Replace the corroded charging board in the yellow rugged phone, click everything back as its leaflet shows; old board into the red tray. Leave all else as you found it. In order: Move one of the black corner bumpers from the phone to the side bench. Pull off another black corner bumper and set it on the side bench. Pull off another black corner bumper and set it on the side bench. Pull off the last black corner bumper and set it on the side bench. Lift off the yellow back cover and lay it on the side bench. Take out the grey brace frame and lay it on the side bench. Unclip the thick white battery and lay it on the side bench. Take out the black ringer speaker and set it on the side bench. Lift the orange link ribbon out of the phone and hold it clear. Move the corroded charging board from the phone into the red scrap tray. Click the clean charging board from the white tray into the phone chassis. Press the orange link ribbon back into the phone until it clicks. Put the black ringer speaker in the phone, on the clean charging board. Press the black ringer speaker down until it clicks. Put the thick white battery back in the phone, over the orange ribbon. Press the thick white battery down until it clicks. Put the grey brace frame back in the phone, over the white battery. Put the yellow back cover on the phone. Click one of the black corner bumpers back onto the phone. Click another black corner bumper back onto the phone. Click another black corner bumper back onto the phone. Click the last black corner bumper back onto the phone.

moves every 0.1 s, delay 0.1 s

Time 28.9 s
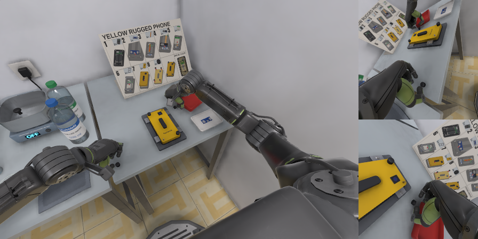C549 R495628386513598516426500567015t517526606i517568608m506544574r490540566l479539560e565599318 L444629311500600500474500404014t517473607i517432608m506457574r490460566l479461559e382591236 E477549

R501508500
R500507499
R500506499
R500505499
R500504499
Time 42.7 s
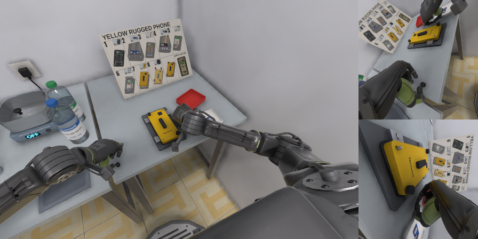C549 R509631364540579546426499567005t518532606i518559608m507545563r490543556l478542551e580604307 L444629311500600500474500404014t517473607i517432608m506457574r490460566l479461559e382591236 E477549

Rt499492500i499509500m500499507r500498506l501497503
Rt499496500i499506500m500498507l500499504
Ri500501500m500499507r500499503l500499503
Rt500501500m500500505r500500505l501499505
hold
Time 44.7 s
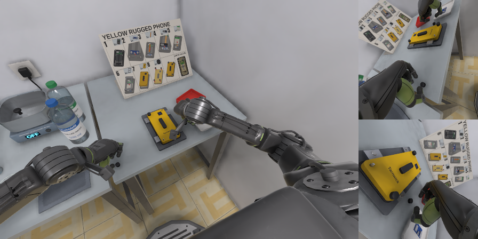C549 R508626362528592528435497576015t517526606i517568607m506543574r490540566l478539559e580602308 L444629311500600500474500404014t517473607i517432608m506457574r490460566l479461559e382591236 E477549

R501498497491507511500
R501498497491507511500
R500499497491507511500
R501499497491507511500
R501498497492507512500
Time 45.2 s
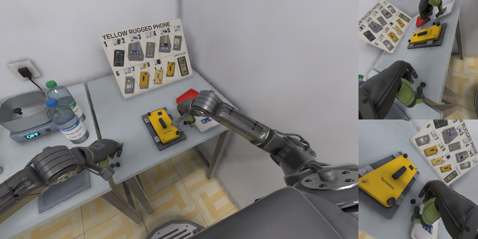C549 R507626360510599509446498584015t517526606i517568607m506543574r490540566l478539559e582604306 L444629311500600500474500404014t517473607i517432608m506457574r490460566l479461559e382591236 E477549

R501499497494506509500
R500499498497503504500
hold
hold
hold
L501492502
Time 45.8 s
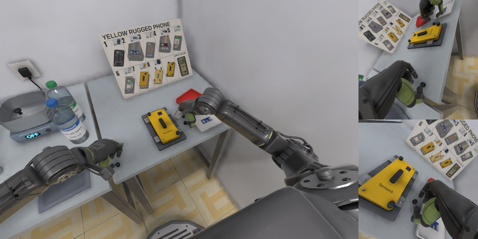C549 R507626358500600501451499587015t517526606i517568607m506543574r490540566l478539559e583605304 L443629311500600500474500404014t517473607i517432608m506457574r490460566l479461559e382591236 E477549

L503486506
L507486516
L511490525
L515494534
L517497540
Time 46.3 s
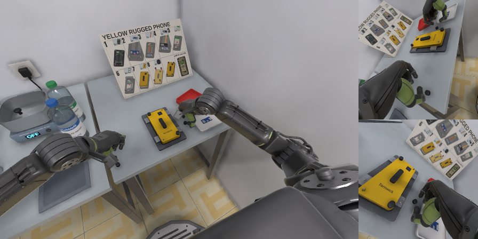C549 R507626359500600501451499587015t517526606i517568607m506543574r490540566l478539559e583605304 L446624318500600500474500404014t517473607i517432608m506457574r490460566l479461559e384590244 E477549

L518498543
L518498543
L518498544
L518499544
L518499543501500501500
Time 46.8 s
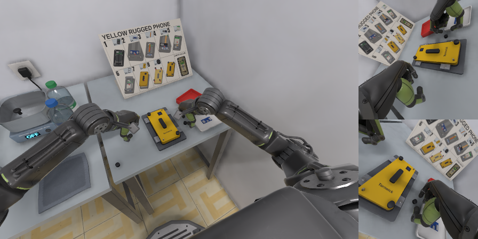C549 R507626358500600501451499587015t517526606i517568607m506543574r490540566l478539559e583605304 L455624341501600500473500404014t517473607i517432608m506457574r490460566l479461559e398589263 E477549

L517499541
L514499536
L511500530
L508500523
L506501516
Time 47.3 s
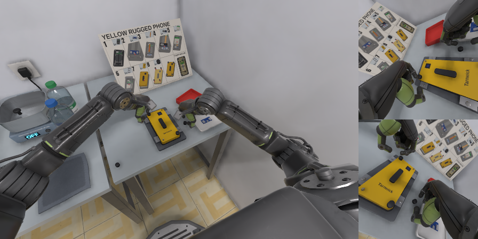C549 R507626358500600501451499587015t517526606i517568607m506543574r490540566l478539559e583605304 L464624362500600499473499404014t517473607i517432608m506457574r490460566l479461559e414585277 E477549

L503500508
hold
hold
hold
hold
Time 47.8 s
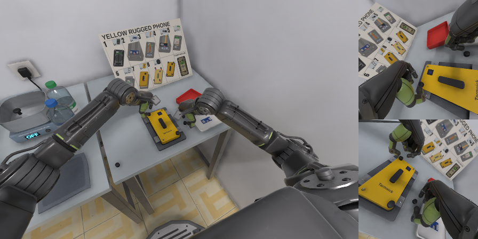C549 R507626358500600501451499587015t517526606i517568607m506543574r490540566l478539559e583605304 L466625367500600500473500404014t517473607i517432608m506457574r490460566l479461559e418584279 E477549

hold
L499504498499501499500
L499509497
L499511497499501499500
L499509498
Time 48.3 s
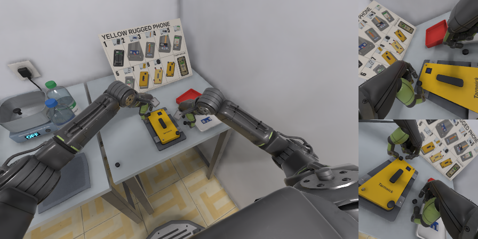C549 R507626358500600501451499587015t517526606i517568607m506543574r490540566l478539559e583605304 L466628366501600499472499404014t517473607i517432608m506457574r490460566l479461559e418585279 E477549

hold
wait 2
Lt500495500i500504501
hold
Li500504501
Li500505501
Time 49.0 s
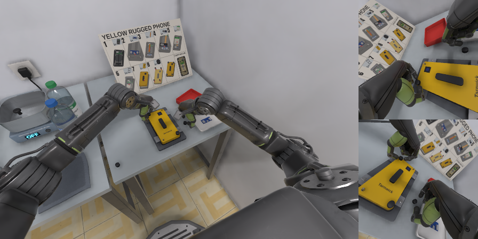C549 R507626358500600501451499587015t517526606i517568607m506543574r490540566l478539559e583605304 L466629366501600499472499404009t517470607i518435608m506457574r490460566l479461559e419586279 E477549

Lt500499500
Lt500503500i501505500
Lt500504500i501505500
Lt501498499i501503499
L499501498t501489495i501508495m500500498r500500498l500500498
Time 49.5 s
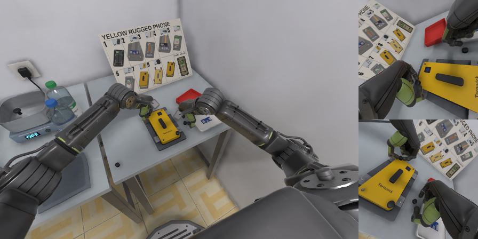C549 R507626358500600501451499587015t517526606i517568607m506543574r490540566l478539559e583605304 L466629366501600499472499404006t517470607i518441608m506457574r490460566l479461559e419586279 E477549

Lt502482492i503513491m500500497r500500497l501500497
Lt502483491i503515490m500500497
Lt502483491i504517490m500500497r500500497l501499497
Lt502483491m500500497r500500497
Lm500500497l500500498
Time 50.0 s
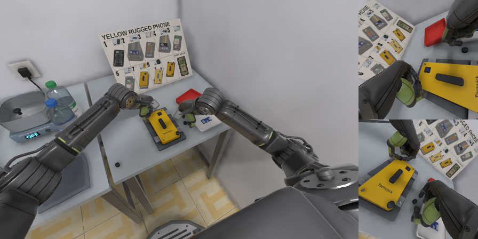C549 R507626358500600501451499587015t517526606i517568607m506543574r490540566l478539559e583605304 L466629366501600499472499404003t518467606i518441607m506457570r490460563l479461556e419586279 E477549

Lm500500497r500500497l500500498
hold
Lm500500497r500499497l500499498
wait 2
Lm500499498r500499498l500499498
hold
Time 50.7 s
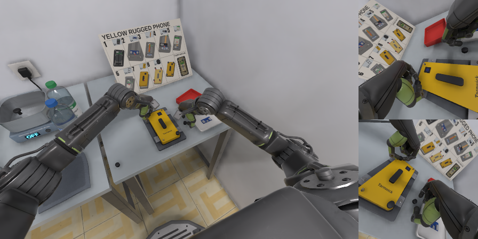C549 R507626358500600501451499587015t517526606i517568607m506543574r490540566l478539559e583605304 L466629366501600499472499404003t518466606i518441608m506456564r490458557l478459551e419586279 E477549

hold
Lm500499499r499498499
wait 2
L499499499
L499497499e499496502
L499496499e498495502
L499494499
L499493499
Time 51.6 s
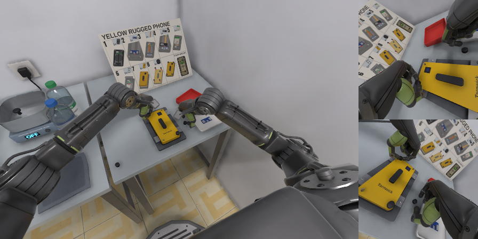C549 R507626358500600501451499587015t517526606i517568607m506543574r490540566l478539559e583605304 L466629366501600499472499404003t518466607i518441608m506455563r490457556l478458551e418585279 E477549

L499492499
L499489499
L499489499
L500491499
L500491499i504518487
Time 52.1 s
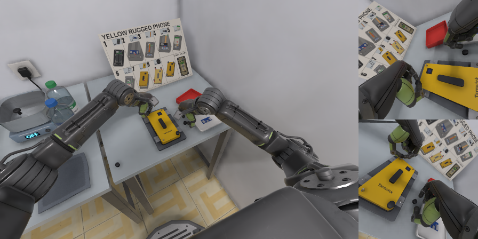C549 R507626358500600501451499587015t517526606i517568607m506543574r490540566l478539559e583605304 L465625366501600499472499404003t518466606i518441609m506455563r490457556l478458551e417583279 E477549

R500499499
hold
hold
hold
R498493496t500502500i500498500 L494497494
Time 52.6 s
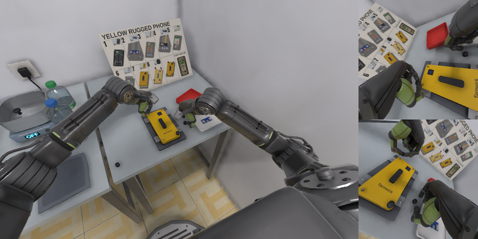C549 R507626358500600501451499587015t517526606i517568607m506543574r490540566l478539559e583605304 L465623366501600499472499404003t518466606i519442608m506455563r490457556l478458551e417582280 E477549

R495487492t500504499i500496499m500500498r500500498l501501498 L487496489
R490486484t500502500i500498500m501500500r500500499l501500500 L480497484
R486490476t500499500i500501500m500500501r501500500 L475498480
R484495472499501500500t500498501r500500501l500500501 L468499476
R485498472 L464499473
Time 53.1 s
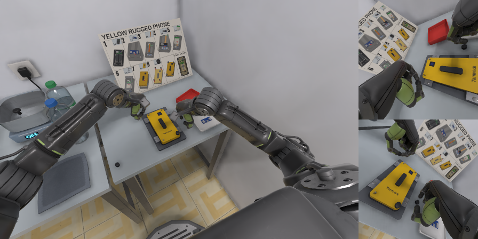C549 R503622352500600502451499587011t517528606i517566607m506543573r490540565l479539559e581605305 L458623360501600499472499404003t518466607i519442609m506455563r490457556l478458551e409584274 E477549

R488500477 L461499471
R491501483 L461500471
R495501491 L465507473e473501470
L471514478e479502473
L482520485
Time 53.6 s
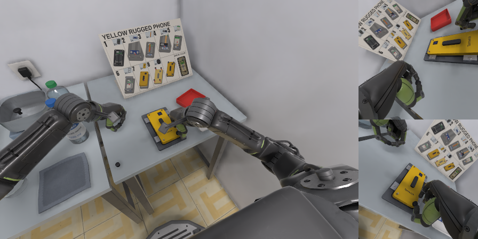C549 R498622342500600501452500588014t517526607i517567607m506543574r490540566l479539559e577609304 L438624346501600499472500404003t518466606i519442608m506455563r490457556l478458551e393587259 E477549

L491523492
L497519497
L499512499
L501505499
hold
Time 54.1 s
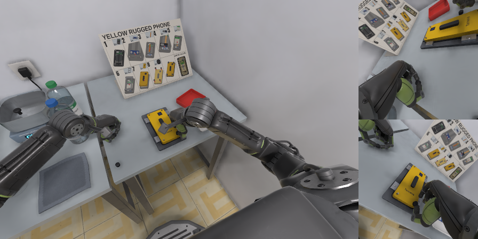C549 R498623342500600500452500588014t517526607i517567607m506543574r490540566l479539559e576609304 L433634342501600499472499404003t518466606i519442609m506455563r490457556l478458551e390590253 E477549

hold
hold
R500505498500499500500 L500499500t500491496i502510494
R501511498 Lt499500500i500501500
R502512498500499499500 Lt500502500i500498500
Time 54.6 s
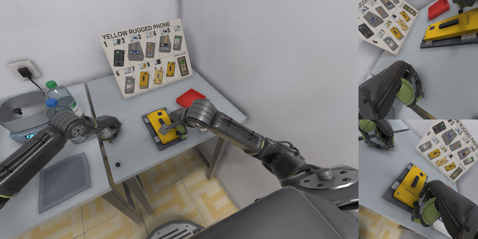C549 R498624342500600500451500587014t517526607i517567607m506543574r490540566l479539559e577609303 L433635342501600499472499404003t518466607i519441609m506455563r490457556l478458551e390590253 E477549

R501509499 Lt501505502i499496500
R500505499 Lt500507499i499491499m500501503r500501502l500501501
Lt500507500m500501506r501504504l501502505
L500498499t499503499i499495499r500501505l500501504
Ri500500501 L500497499t499500500i499499500m500500506r500501503l501502504
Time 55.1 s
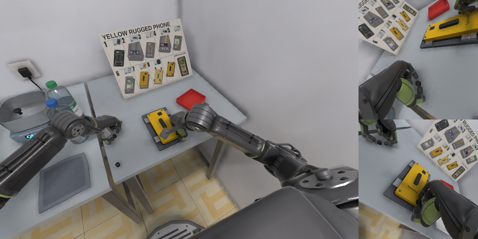C549 R498627342501600501451500587014t517526607i518567607m506543574r490540566l479539559e578610302 L433635342501600499472499404015t518474607i518433608m506456567r490459558l478460553e390590253 E477549

L500495499m500500506r500499505l500501504
L500494499t500499500l501501504
Ri499500502 L500492499
L500491499m500500501r500500502
L500491499l500500501
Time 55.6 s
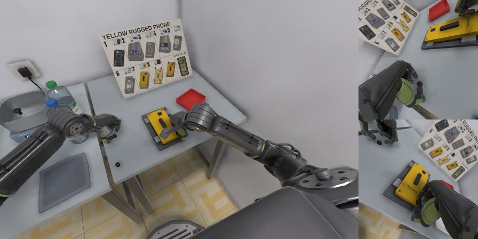C549 R498627342501600501451500587013t517526607i517567607m506543574r490540566l479539559e578610302 L433632342501600499472499404014t517473607i517432608m506456573r490459564l479461559e390590253 E477549

L500492499r500501501
Ri499501501 Lr500501501
hold
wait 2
Rt500505500i500495501
Ri500495500
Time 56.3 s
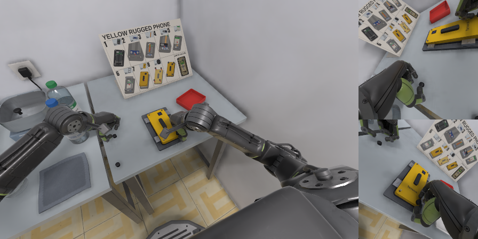C549 R498627342501600501451500587013t517526607i517567608m506543574r490540566l479539559e578610302 L433630342501600499472499404014t517473607i517432608m506456574r490460566l479461560e389589253 E477549

Ri501495500
Rt501503500i501495500
Ri500495500
Rt500500499i500495500
Rt500498499i500499500
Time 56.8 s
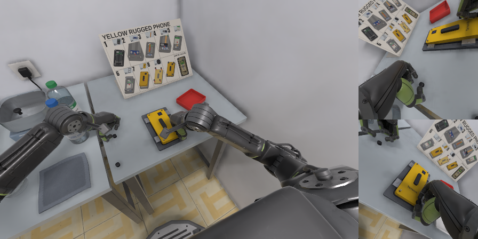C549 R498627342501600501451500587005t518532607i518560608m506543574r490540566l479539559e578610302 L433630342501600499472499404014t517473607i517432608m506456574r490460566l479461560e389589253 E477549

Rt500505496i501494497m500500498r500500499l500500499
Rt501513493i502488493m500500497r500500497l500500497
Rt502517491i503485490l501500497
Ri503485491m500500497r500500497
Rt502517491i504483490m500500497r500500497l501501498
Rm500500497l501501498
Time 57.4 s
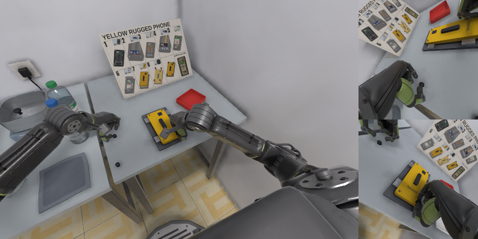C549 R498627342501600501451500587002t518533605i519559607m506543570r490540563l479539556e578610302 L433630342501600499472499404014t517473607i517432608m506456574r490460566l479461560e389589253 E477549

Rm501500497r500500497l500500498
Rm500500497r500501497l500500498
hold
Rm500500497r500501497l500501498
hold
hold
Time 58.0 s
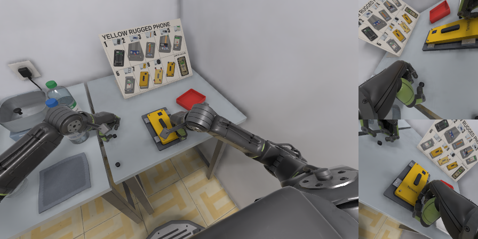C549 R498627342501600501451500587002t518534606i518559607m506543566r490541558l479540553e578610302 L433630342501600499472499404014t517473607i517432608m506456574r490460566l479461560e389589253 E477549

R500499499m500501499r500501499l500501499
R500498499
R500497499
R500496499m500501499r500501499
R500495499 L501498499
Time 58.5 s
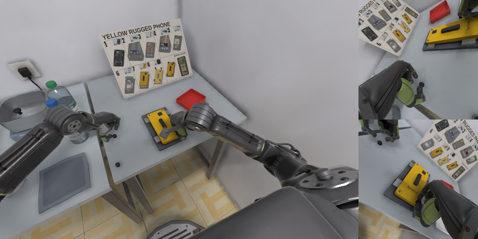C549 R498627342501600500451500587003t518534606i518559608m506544563r490542557l478541551e578610302 L433630342501600499472499404014t517473607i517432608m506456574r490460566l479461560e390589253 E477549

hold
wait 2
R500494499
hold
R500495499
hold
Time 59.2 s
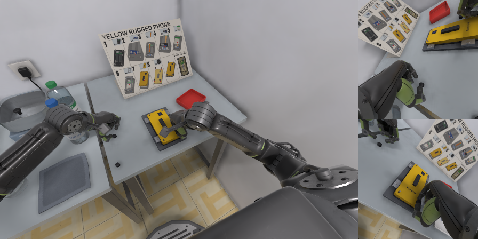C549 R498625342501600501451500587003t518534606i518559608m506545563r490543556l478541551e578609302 L433629342501600499472499404014t517473607i517432608m506456574r490460566l479461560e389588253 E477549

hold
hold
L500499499
Ri504482488
Rt501513493i503485490
Rt501511494i503487491
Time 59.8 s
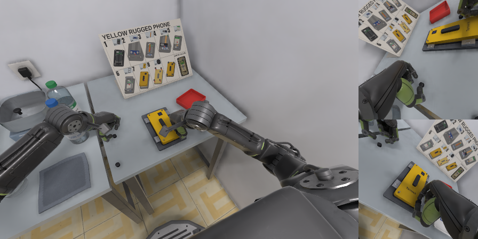C549 R498625342501600500451500587003t518534606i518559608m506545563r490543556l478541551e577609303 L433630342501600499472499404014t517473607i517432608m506456574r490460566l479461560e390588253 E477549

R501498499t501510495i502488492
R501496499t501509496i501489493
R500495499t501508496i502490494
R500494500t501507496
R500493499i502491494
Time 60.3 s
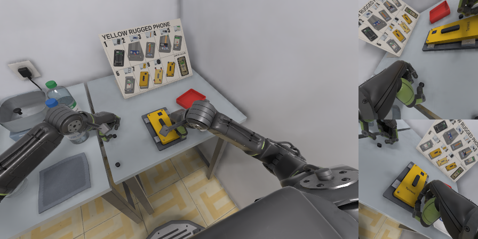C549 R498624342501600500451500587003t518534606i518559608m506545563r490543556l478541551e577609303 L433630342501600499472499404014t517473607i517432608m506456574r490460566l479461560e389588253 E477549

R500493499t501507497
R500494499t500506497
hold
Ri502492495
hold
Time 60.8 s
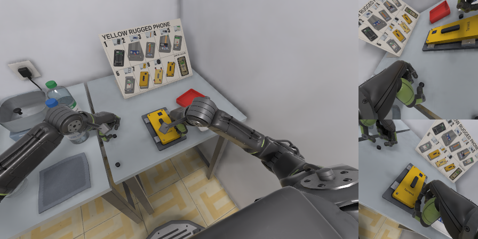C549 R498622342501600500451500587003t518533606i518559608m506545563r490543556l478541551e577608304 L433630342501600499472499404014t517473607i517432608m506456574r490460566l479461560e390588253 E477549

hold
R506497499 L504491500500501500500t500501500
R514496499 L509484502500503500500
R523497500 L521484505500509500500
R529500500 L532490506500515500500
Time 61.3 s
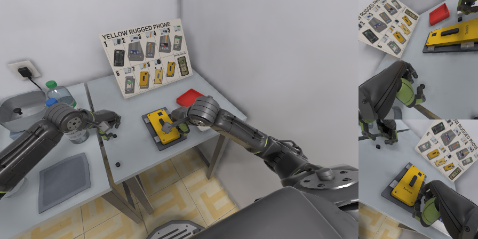C549 R501621342501600501451500587003t518533606i519559608m506545563r490543556l478541551e579608303 L435626343501600499470499405014t517474607i517432608m506456574r490460566l479461560e390587255 E477549

R530508500 L538494508500518500500
R527516500 L541497509500518500500
R519520499e524493484 L542499509501519500500
R509521499e514497488 L541499509501519500500
R502517499 L540499509500519500500
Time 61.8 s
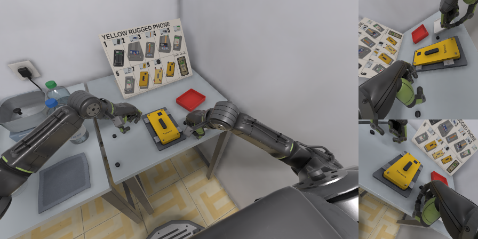C549 R514627342501600500451500587003t518533606i519559608m506545563r490543556l478541551e594603295 L454624347501600499442499419015t517474607i517432608m506456574r490460566l479461560e399586266 E477549

R500511499 L541498509500519499500
R500505499 L539499508500518499500
L536499507501516500500
L529499505501513500500
L520499503501510500500
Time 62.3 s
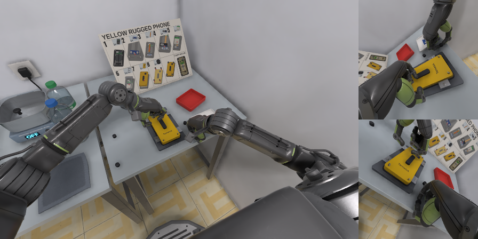C549 R515633342501600500451500587003t517533606i519559608m506545563r490543556l478541551e596603293 L476624353501600498418500443015t517474607i517432608m506456574r490460566l479461560e415584278 E477549

L510499501
hold
hold
L499499499
hold
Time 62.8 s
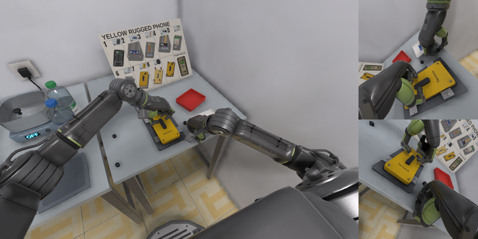C549 R515633342501600500451500587003t517533606i519559608m506545563r490543556l478541551e596603293 L481624354501600499413500450015t517474607i517432608m506456574r490460566l479461560e420583281 E477549

hold
Rt500503499i500496498 L500504498500501500500
Rt501500500i500499500 L500509498
Rt500498500i500502500 L500511498499501499500
Rt500495501i500504500 L500508499
Rt499493499i499508499m500499503r500499502l500499501 L499504499
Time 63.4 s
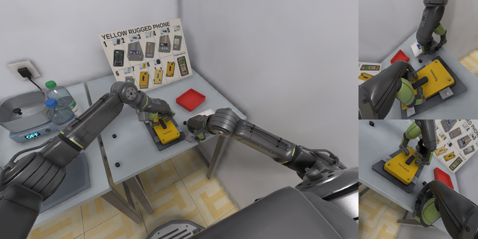C549 R515633342501600500451500587004t518533606i519560609m506545563r490543556l478541551e596603293 L482627354501600498413500451015t517474607i517432608m506456574r490460566l479461560e421584281 E477549

Rt499494500i499507499m500499507r500497503l500499504
Rt500498500m500498507r500498506l500499503
R499497499i499501500m500499507r500499504l501499505 Li500499500
R499495499m500500505r500500503l500500503
R499493499r500500502l500500503
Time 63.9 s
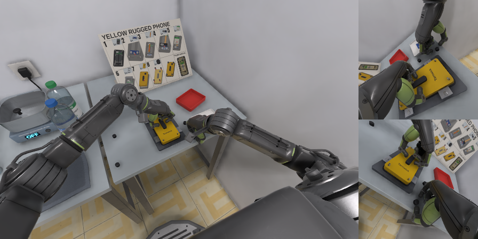C549 R515633342501600500451500587014t517526607i518567607m506543570r490540561l478540555e596603293 L481629354502600498413501452015t517474607i517432608m506456574r490460566l479461560e421585280 E477549

R500492499m500501502r500500502l500500502
R500491499r500500502
R499490499r500500502
R499491499r500500502l501500501
hold
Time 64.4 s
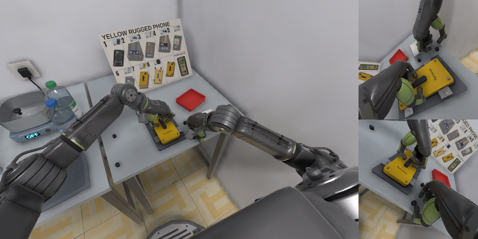C549 R515629342501600500451500587014t518527607i517567608m506544574r490540564l478540558e595602294 L481629354502600498413501451015t517474607i517432608m506456574r490460566l479461560e421585280 E477549

R500498499l500499501
hold
hold
hold
Rl501500500
R499499499
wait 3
Lt500495500i500505500
hold
R499499499
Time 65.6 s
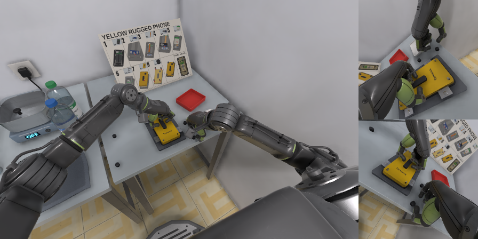C549 R515628342501600500451500587014t518527607i517567608m506544574r490540566l479539560e595602295 L481629354502600498413501451014t517473607i517433608m506456574r490460566l479461560e421585280 E477549

Li500505500
Lt500499500i500505500
Lt500503500i501505500
Lt500502500i500501500
Lt501497498i501504498m500500499r500500499l500500499
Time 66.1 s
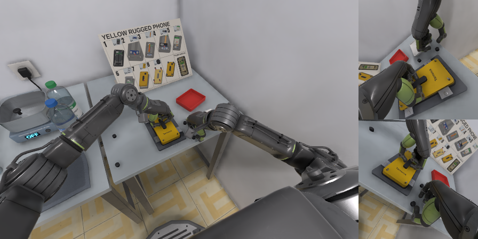C549 R515628342501600500451500587014t518527607i517567608m506544574r490540566l479539560e595602295 L481629354502600498413501451007t517470607i518440608m506456574r490460566l479461560e421585280 E477549

Lt501492497i501507496m500500497r500500497l501500497
Lt501489495i502510494
Lt501492496m500500497r500500497l501499497
Lt501490496i502511495m500500497r500500497l501499497
Li502511494m500500497
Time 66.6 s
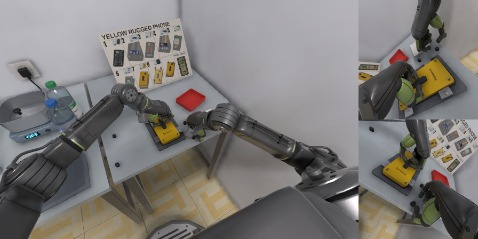C549 R515628342501600500451500587014t518527607i517567608m506544574r490540566l479539560e595602295 L481629354502600498413501452004t518467606i518440608m507456570r490460562l479461556e421585280 E477549

Lm500500497r500500497l500500498
Lm500500497r500500497l500500498
hold
Lm500500497r500499498l500499498
hold
L500498499
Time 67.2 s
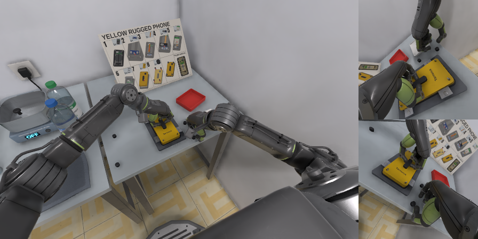C549 R515628342501600500451500587014t518527607i517567608m506544574r490540566l479539560e595602295 L481629354502600498413501452004t518467606i518440608m507456565r491460558l479460553e421585280 E477549

L500497499m500499498r499499499l500499499
L500495499
L500494499
L499494499r500499499
L499493499e497494502
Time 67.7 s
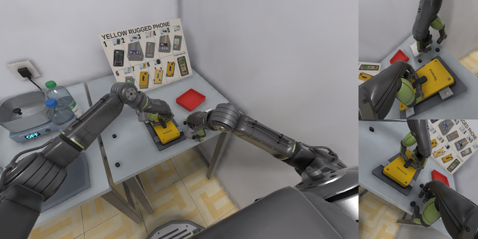C549 R515628342501600500451500587014t518527607i517567608m506544574r490540566l479539560e595602295 L482627354502600498413500451004t518467606i518440608m507455563r490458557l478459551e421584281 E477549

L499491498
L500490498
L500488499
R499495500 L497488497
R497489500 L492490492
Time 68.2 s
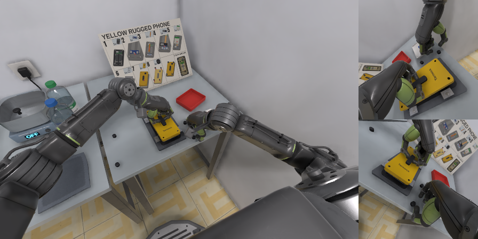C549 R515627342501600500451500587014t518527607i517567608m506544574r490540566l479539560e595602295 L481622354502600498413501451004t518467606i518440608m507455562r490458556l478459551e420582281 E477549

R490485502 L485493486
R480486505 L478496481
R471490509500501500500 L471498476
R464494512 L466499471
R460497513 L465503469
